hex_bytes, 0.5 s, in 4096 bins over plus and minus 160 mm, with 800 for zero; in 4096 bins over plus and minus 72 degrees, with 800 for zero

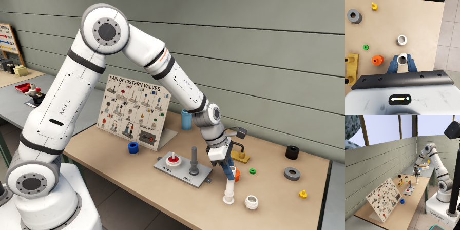R 180 550 593, 39 91 -16, -38 0 -92, 23. Base. Camera 679, -1 48 88, 100 3 0

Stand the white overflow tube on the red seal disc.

6A78384A88467FF768D12800800800
